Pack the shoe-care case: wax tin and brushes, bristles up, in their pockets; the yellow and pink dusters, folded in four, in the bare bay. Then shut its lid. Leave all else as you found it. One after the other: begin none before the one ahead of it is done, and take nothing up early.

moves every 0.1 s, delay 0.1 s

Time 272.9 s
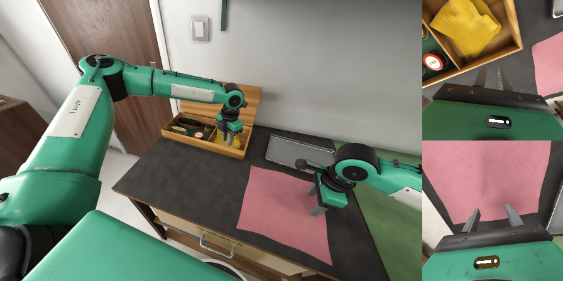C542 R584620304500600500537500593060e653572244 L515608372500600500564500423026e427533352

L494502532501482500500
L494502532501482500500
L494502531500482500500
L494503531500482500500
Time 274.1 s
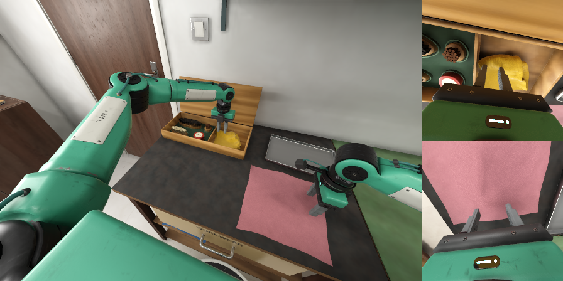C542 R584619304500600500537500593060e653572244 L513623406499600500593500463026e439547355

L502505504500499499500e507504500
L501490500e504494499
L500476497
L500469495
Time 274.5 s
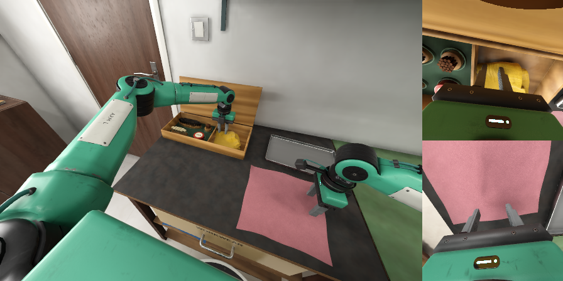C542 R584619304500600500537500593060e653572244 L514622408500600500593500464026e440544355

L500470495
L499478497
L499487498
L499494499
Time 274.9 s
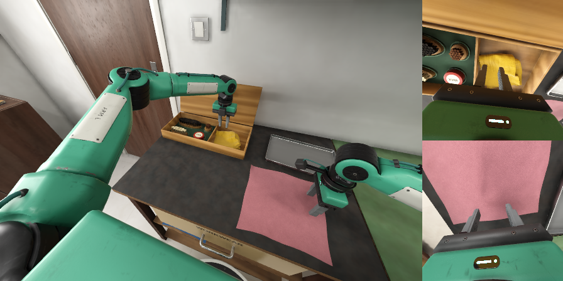C542 R584619304500600500537500593060e653572244 L514612406500600500593500464026e439540354

hold
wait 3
L500499499
hold
L500499498
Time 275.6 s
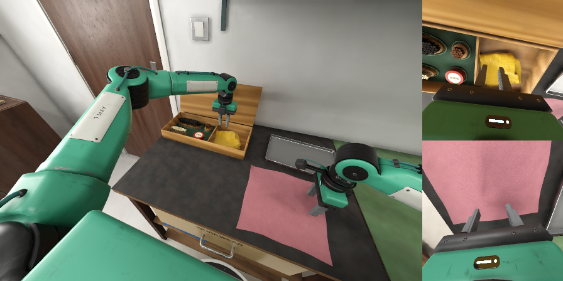C542 R584619304500600500537500593060e653572244 L514611406500600500593500464026e439540354

hold
hold
hold
L492493481500507500534e487492498
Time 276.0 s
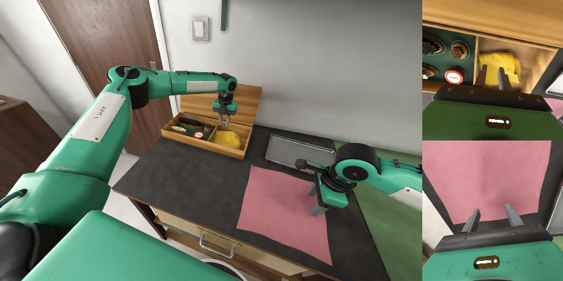C542 R584619304500600500537500593060e653572244 L514611406500600500593500464026e439540354

L486487463500515500500e472484495
L488486457500517500500e473488495
L496491460500517500500e484494497
L506496464500518500500
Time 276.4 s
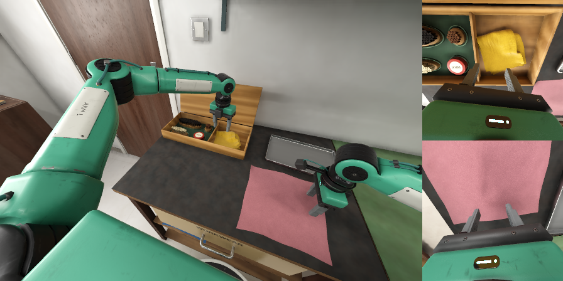C542 R584620304500600500537500593060e653572244 L511607390500600501582500443060e428535352

L512498467500518501500
L514499467499518501500
L514499467499517500500
L513499467500517500500e508497500
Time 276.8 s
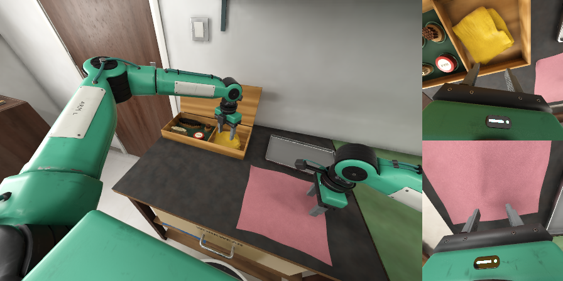C542 R584620304500600500537500593060e653572244 L516606376500600500564500423060e429534352

L513499468500517500500e510497500
L514499468499517500500e511499501
L514500468499518500500e512499501
L514500468500518500500
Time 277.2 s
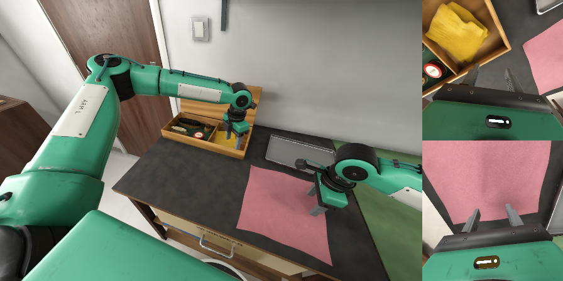C542 R584619304500600500537500593060e653572244 L523606362500600500542500409060e433532352

L514499468500517500500
L513500467500517500500
L513501467500517500500
L514503468499517499500
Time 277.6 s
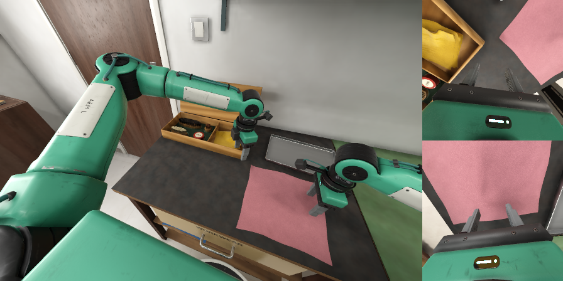C542 R584619304500600500537500593060e653572244 L529607348499600501516501401060e439532352

L514504468499518499500e518503501
L513505468500518500500e521501500
L513505468500517500500e523501499
L513506468500517500500
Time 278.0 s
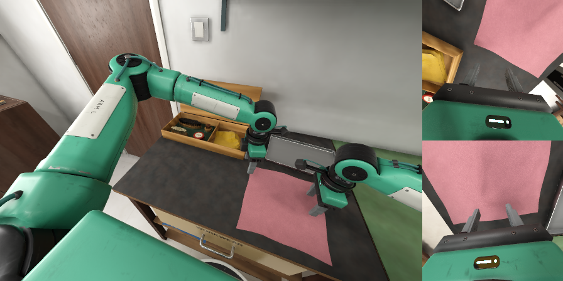C542 R584620304500600500537500593060e653572244 L536609334500600500490500401060e448532352

L513506469500517500500
L512509471500515500500
L510514475499513500500
L505516485499508500500
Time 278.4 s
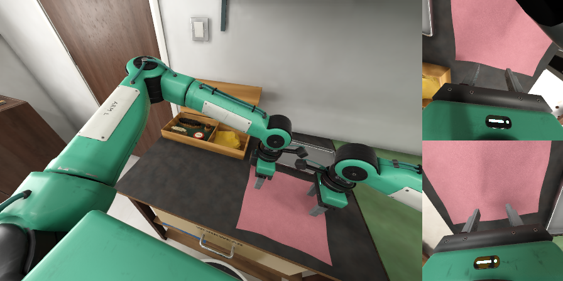C542 R584620304500600500537500593060e652572244 L541613322499600500467500406060e458535352

L501516493500504499500
L500511497
L499506499
L499502499500500500500
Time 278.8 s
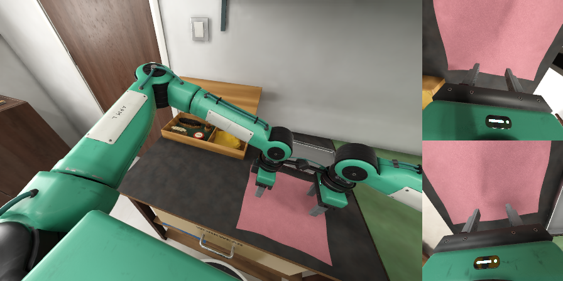C542 R584620304500600500537500593060e652572244 L542619320500600500464500407060e459538352

hold
hold
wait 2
R503512495 L499513497e505506500
R506525491 L499525494e507512501
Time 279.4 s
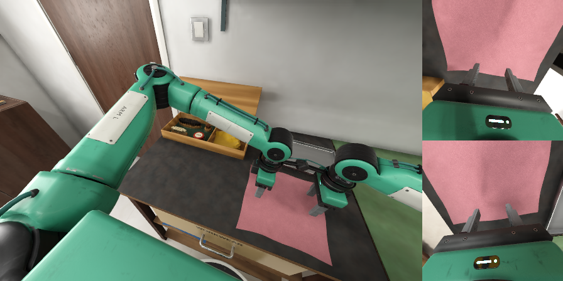C542 R584620304500600500537500593060e653573243 L542620320500600500464500407060e460539352

R505525493 L499525495
R501517498 L499518498
R498509500 L498509500
hold
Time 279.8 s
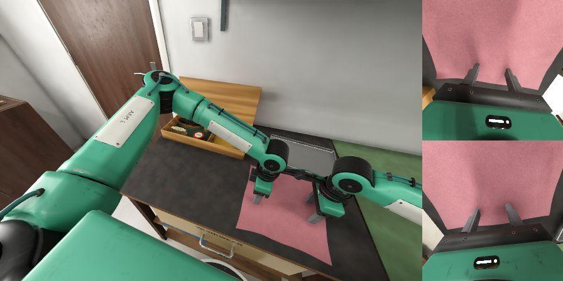C542 R586629302500600500537500593060e653576240 L542629319500600500464500407060e462543353

L499502500
hold
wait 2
R498502499500500500490 L499501500500500500490
R498502499500500500490 L499501500500500500490
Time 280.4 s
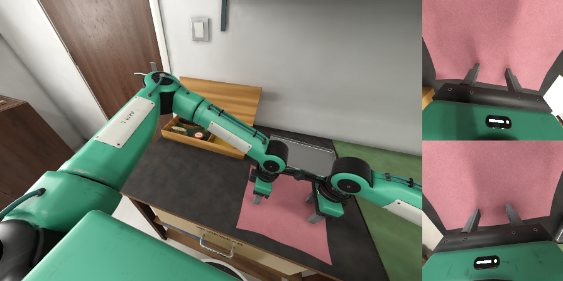C542 R586629303500600500537500593059e653576240 L542629319500600500463500407060e462543353

R499502500500500500490 L499501500500500500490
R499502500500500501490e500498500 L499501499500500500490
R498502500500500500490 L499501499500500500490
R498502499500500500490 L499501500500500500490
